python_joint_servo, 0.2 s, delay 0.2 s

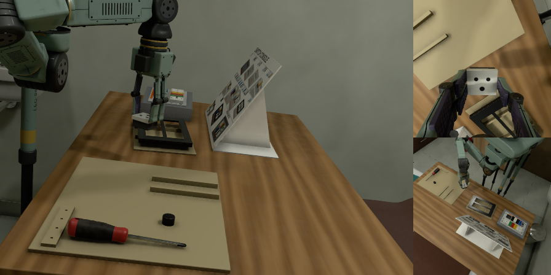R joints 79 112 -62 131 -56 95 -17, 529 -28 137, 0 -1 -100, -97 25 -1, 48. Torso joints 584. Base. Camera 939 -1144 454, -21 93 -29, 95 26 14
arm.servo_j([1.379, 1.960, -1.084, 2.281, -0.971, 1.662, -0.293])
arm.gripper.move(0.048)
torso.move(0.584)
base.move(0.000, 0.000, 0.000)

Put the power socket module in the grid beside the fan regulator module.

arm.servo_j([1.017, 1.971, -1.061, 2.317, -0.937, 1.642, 0.367])
arm.gripper.move(0.037)
